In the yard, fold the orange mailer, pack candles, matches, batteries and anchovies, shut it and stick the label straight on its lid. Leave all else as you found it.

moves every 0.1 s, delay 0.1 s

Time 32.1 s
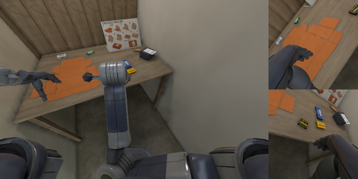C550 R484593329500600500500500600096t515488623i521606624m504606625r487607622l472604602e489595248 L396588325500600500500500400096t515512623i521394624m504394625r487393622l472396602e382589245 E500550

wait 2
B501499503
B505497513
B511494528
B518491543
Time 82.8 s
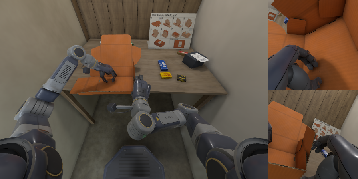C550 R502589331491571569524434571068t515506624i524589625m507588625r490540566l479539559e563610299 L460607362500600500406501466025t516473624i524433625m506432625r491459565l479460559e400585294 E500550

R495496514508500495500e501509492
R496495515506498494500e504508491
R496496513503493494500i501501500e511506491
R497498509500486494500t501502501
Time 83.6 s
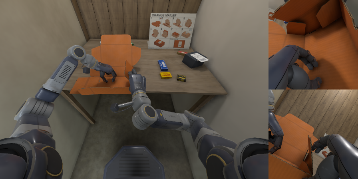C550 R498587339478569569489428568070t516503625i523588626m507588625r490540566l479539559e582611291 L460607362500600501406501465025t515473624i523433625m506432625r491459565l479460559e400586294 E500550

R495503502490475492500t499508500i500497500m500496500r500500498l500500498e538472503
R495504502488476491500r500500497e533464509
R496503501490482492500t499508500i501495500m500497500l501500497
R498501500494491496500i501495500r500500497
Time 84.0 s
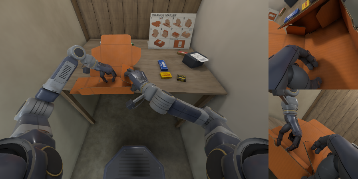C550 R495588339466582546455442569065t517506625i522588625m507584625r490540563l478539557e595598294 L460606362500600501406501466025t515473624i523433625m506432625r491459565l479460559e400585294 E500550

R499501500498497499500t498507500i501494500m500498500r500500497l501501498
Rt498505500i501495500l500501498
Rt498504500i501496500r500501498
Rt498503500m500501500
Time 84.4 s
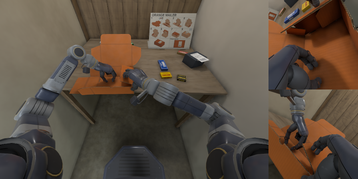C550 R495588339465583544454444568062t517507625i523587625m507582625r490540560l479540555e596597294 L460606362500600501406501466025t516473624i523433625m506432625r491459565l479460559e400585294 E500550

Rt498502500i500497500r500501500
Rr500500501l500500501
R498500503498503499500t498500500i501499500m500503500r500500502l500500502 Li500498500m500499500
R496499507496507499500t498496500i501504500m500507500 Lt500504501i500496500m500497500l500501501
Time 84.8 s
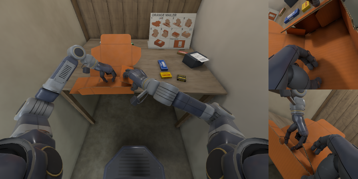C550 R495588339465583544454444569063t517507625i523587625m507583625r490541561l478540555e595597295 L460606362500600501406501466025t515473624i523433625m506432625r491459565l479460559e400585294 E500550

R495499509494509498500t498493500i500508500m500511500r500499503l500500503 Lt500505500i500495500m500496500r500501501
R496501508494509498500t499495500i500508500r500499503l500500502 Lt500506501
R497502507494509499500i500505500r500500502 Lt500507501i501495501m500496501
R498502506494509500500t499500500i500503500r500500502l500500501 Lt500508502i501494501
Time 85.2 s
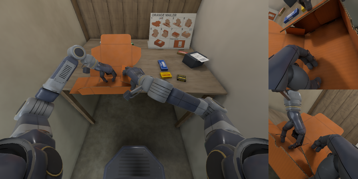C550 R494588342472587541462451578082t515497624i523595625m507594625r490540564l478540558e587594302 L460607362500600500406500466026t515473623i523432624m506430624r491460566l479461560e400585294 E500550

R499502505496507500500 L498501499t500509502i501494502m501496501
Rt500503500 L496490499t500511502i501493502
Rt500504501i500498501l501499501 L494480499
Ri500497501 L491473498500498499500t500499500i500501500m500501500
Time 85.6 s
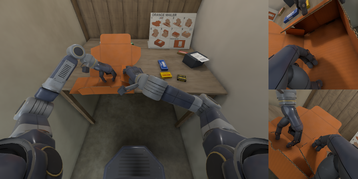C550 R494589343475589539468454583085t515497624i524598625m507595625r490540566l478540559e585593303 L459602361500600500406500466041t515483625i524425626m507426625r491460566l479461560e400583294 E500550

R500500498t500503501i500496501 L480470500496487498500e491483498
Rt500502500i500498500 L469468504491474496500t500496499i500503499e486480493
Rt501505501i500496501m500497501 L464472506489467493500e485485489
Rt501509501i500494501m500495500r500501498l500500498 L465479505489466490500t500499500
